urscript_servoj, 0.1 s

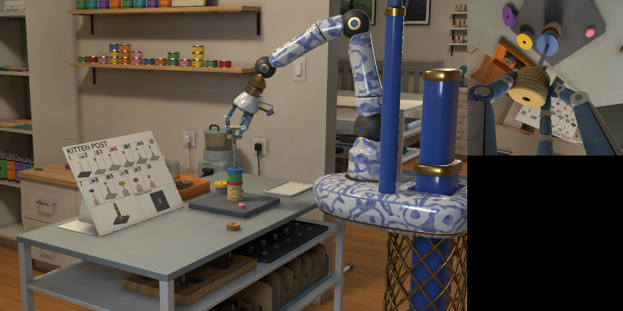R joints 14 6 34 118 -7 31 -81, 506 148 276, 43 14 -89, -27 96 2, 36, tips 0 -56 150, 9 6 147, -9 6 147. Torso joints 510. Base. Camera -749 2000 620, 55 -81 -19, -83 -56 0
servoj([0.2445, 0.0990, 0.5967, 2.0523, -0.1234, 0.5444, -1.4157])
rq_move(191)
set_thumb([0.000, -0.056, 0.150])
set_index([0.009, 0.006, 0.147])
set_middle([-0.009, 0.006, 0.147])
set_torso([0.510])
set_base([0.000, 0.000, 0.0000])

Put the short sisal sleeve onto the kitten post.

servoj([0.2394, 0.1065, 0.5937, 2.0622, -0.1363, 0.5281, -1.4032])
rq_move(218)
set_thumb([0.000, -0.049, 0.150])
set_index([0.007, 0.001, 0.145])
set_middle([-0.007, 0.002, 0.145])
